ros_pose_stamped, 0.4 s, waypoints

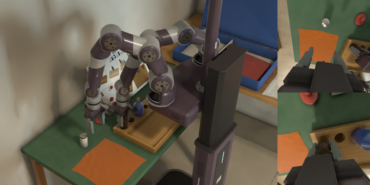R 287 195 872, -1 0 -100, 5 -100 0, 44. L 289 388 982, -1 0 -100, 5 -100 0, 68. Base. Camera -749 1337 2293, 49 -61 -62, -78 -63 -1
right_pose: {position: {x: 0.2874, y: 0.1946, z: 0.8715}, orientation: {x: 1.000, y: 0.025, z: -0.003, w: 0.001}}
right_gripper: {position: 0.0439}
left_pose: {position: {x: 0.2888, y: 0.3878, z: 0.9820}, orientation: {x: 1.000, y: 0.024, z: -0.003, w: 0.000}}
left_gripper: {position: 0.0683}
base: {forward: 0.0000, left: 0.0000, turn_left: 0.000}

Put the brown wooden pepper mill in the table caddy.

right_pose: {position: {x: 0.2866, y: 0.1942, z: 0.8686}, orientation: {x: 1.000, y: 0.025, z: -0.002, w: 0.001}}
right_gripper: {position: 0.0338}
left_pose: {position: {x: 0.2886, y: 0.3880, z: 0.9820}, orientation: {x: 1.000, y: 0.024, z: -0.003, w: 0.000}}
base: {forward: 0.0003, left: 0.0005, turn_left: 0.000}
